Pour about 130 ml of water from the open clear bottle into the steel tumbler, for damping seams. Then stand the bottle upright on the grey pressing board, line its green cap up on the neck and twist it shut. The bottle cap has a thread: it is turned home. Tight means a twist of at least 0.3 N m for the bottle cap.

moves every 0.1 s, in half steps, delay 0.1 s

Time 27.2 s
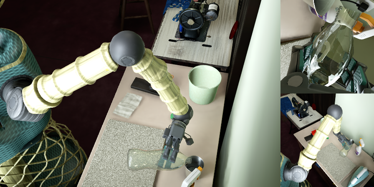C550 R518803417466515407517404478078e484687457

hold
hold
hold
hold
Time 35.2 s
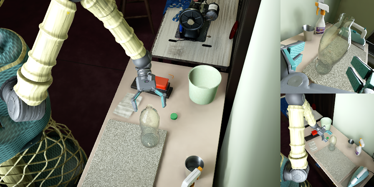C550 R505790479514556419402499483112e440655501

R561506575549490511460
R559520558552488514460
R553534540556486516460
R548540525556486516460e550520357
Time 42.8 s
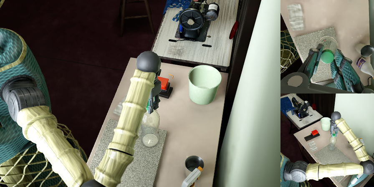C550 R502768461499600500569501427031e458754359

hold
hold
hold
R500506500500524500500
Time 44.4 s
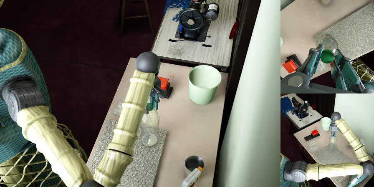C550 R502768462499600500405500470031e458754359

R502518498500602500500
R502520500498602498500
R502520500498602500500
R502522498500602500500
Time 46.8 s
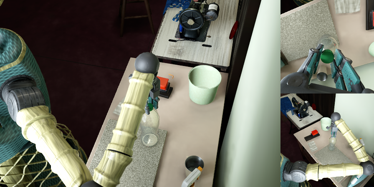C550 R502769462501600501584499554031e457755359

R502538498500542502500
R502538498500534502500
R502538498500526502500
R502536500499518504500
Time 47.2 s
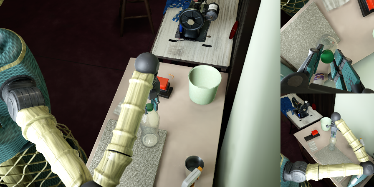C550 R502769462501600500595499532031e457755359

hold
hold
R504508501500502502500
R502512500
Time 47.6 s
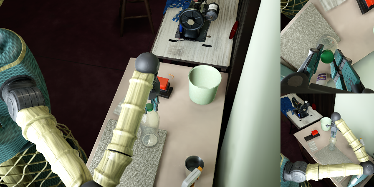C550 R502769462500600500596500529031e458755359

R500506500
R500500502500502500525
hold
R500500500
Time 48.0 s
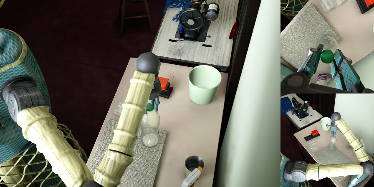C550 R502769462500600500596500528045e458754359

hold
R498496502500500500533
R500486502
R500470502
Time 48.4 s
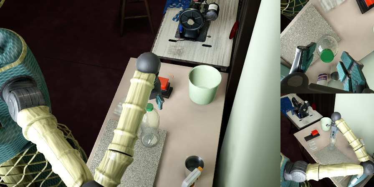C550 R502767461500600500596500528089e458754359

R498446502e510476510
R498428502e513472513
R500426502e513464515
R500432502
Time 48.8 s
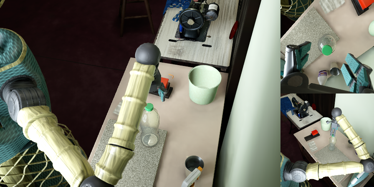C550 R502754461500600500596500528090e460747362

R498450502
R498470500
R500488500
hold
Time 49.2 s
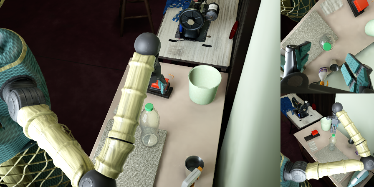C550 R502746461500600500596500528089e461743363

hold
hold
hold
hold
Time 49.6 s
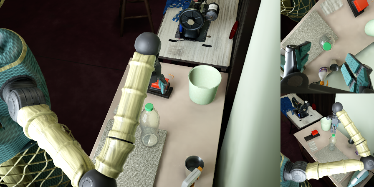C550 R502746461500600500596500528090e461743363

hold
R498500502
hold
Re496492499
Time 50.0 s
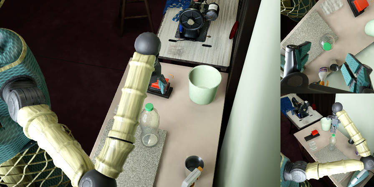C550 R502746461500600500596500528090e461743363

hold
hold
R500500502
hold
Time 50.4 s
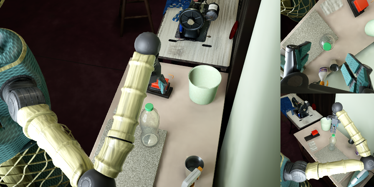C550 R502746462500600500596500528090e460742363

hold
hold
hold
hold
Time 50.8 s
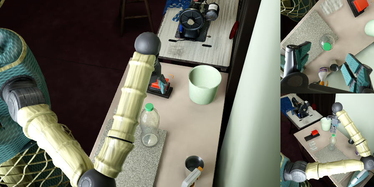C550 R502746462500600500596500528090e460742363

hold
hold
hold
hold
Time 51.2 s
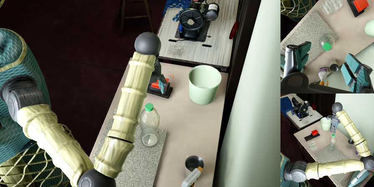C550 R502746462500600500596500528090e460742363

hold
hold
hold
hold
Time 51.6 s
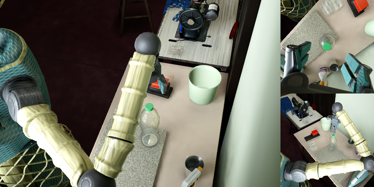C550 R502746462500600500596500528090e460742363

done
